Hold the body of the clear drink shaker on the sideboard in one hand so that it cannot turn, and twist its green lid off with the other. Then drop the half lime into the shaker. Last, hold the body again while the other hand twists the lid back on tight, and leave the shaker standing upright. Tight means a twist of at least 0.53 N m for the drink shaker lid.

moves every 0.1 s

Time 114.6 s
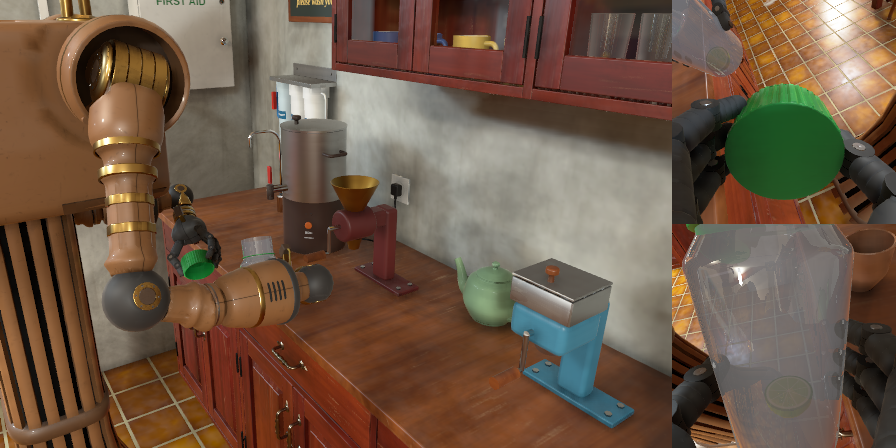C520 R456648531449550570584513552080t500448645i523546647m500546647r477545647e420600439 L411646570536550421408534480069t500544645i523464647m500457647r477464647e319608569

R458520497486493496500
R464525498485494496500
R470528499485495495500
R474528501484495495500
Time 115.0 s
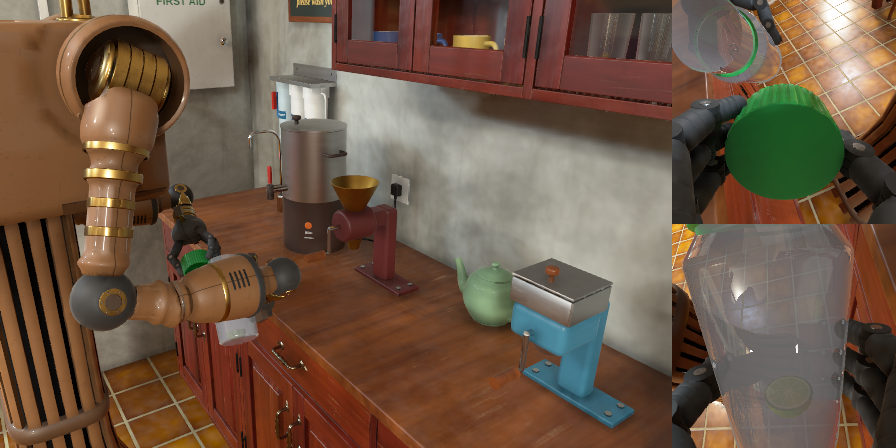C520 R440659530447567552581520556080t500448645i523546647m500546647r477545647e404605447 L411646570536550421408534480069t500544645i523464647m500457647r477464647e319608569

R477526504484495496500
R478520508485496497500
R480512511486496498500
R485502513491497499500
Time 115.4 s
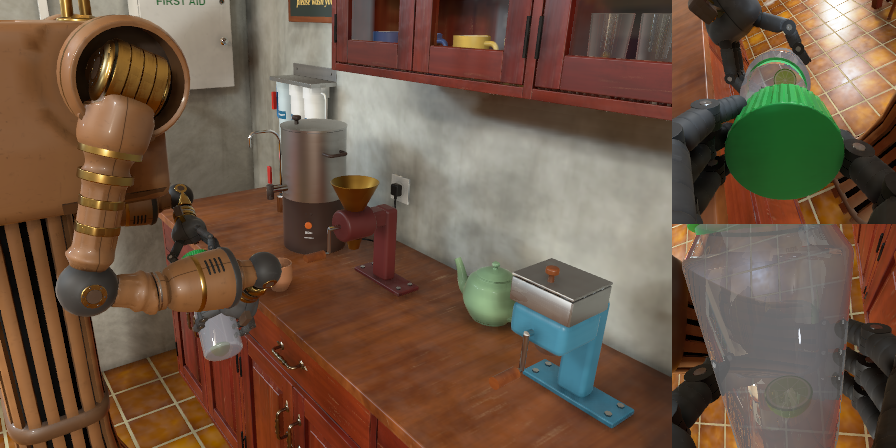C520 R430669533448579532578529555080t500448645i523546647m500546647r477545647e390609466 L411646570536550421408534480069t500544645i523464647m500457647r477464647e319608568

R490495514496499500500
R494494511498500500500
R497495507
hold
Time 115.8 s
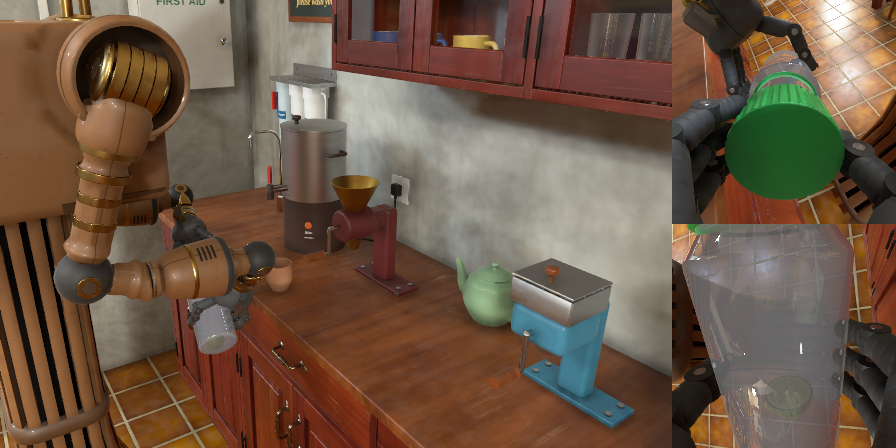C520 R427667537448581528578531554080t500448645i523546647m500546647r477545647e385609475 L411646570536550421408534480069t500544645i523464647m500457647r477464647e319608569

hold
hold
L500500498501500501500
L501501496504499501500
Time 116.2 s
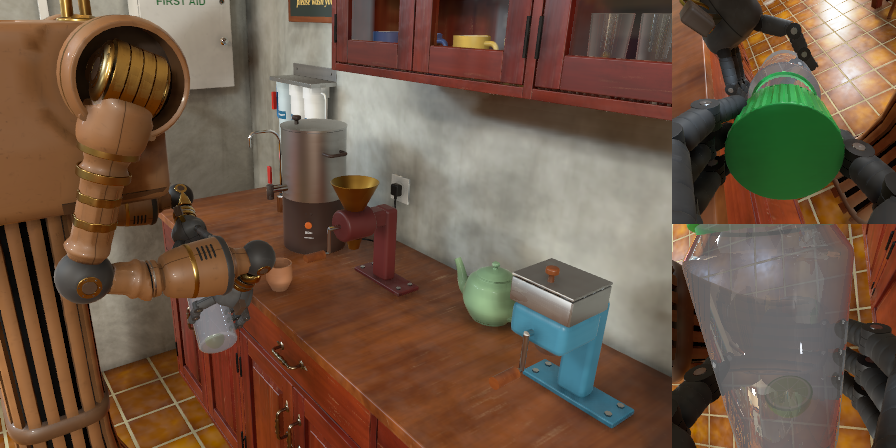C520 R427667538448581528578531554080t500448645i523546647m500546647r477545647e385609475 L411646569535551422408533480069t500544645i523464647m500457647r477464647e319608568

L502501495505498501500
L502502496
L501502496
L501503498
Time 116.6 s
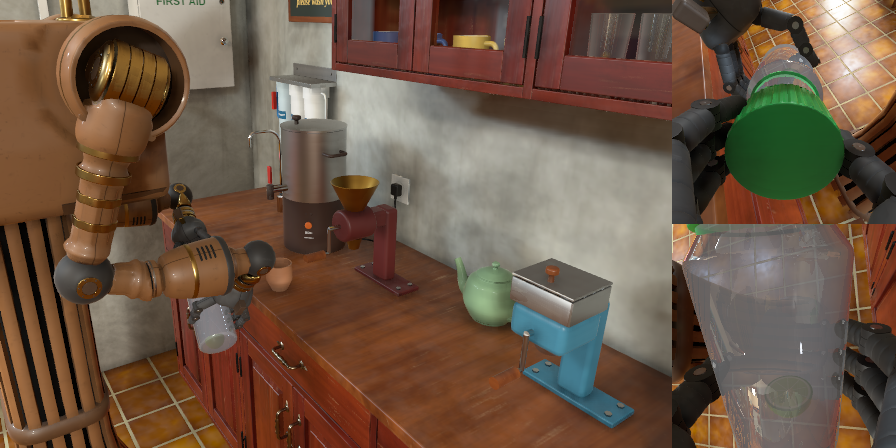C520 R427667537448581528578531554080t500448645i523546647m500546647r477545647e386609475 L412647567536555425408534480069t500544645i523464647m500457647r477464647e320607563

L501503500
L502502501
hold
L499501500
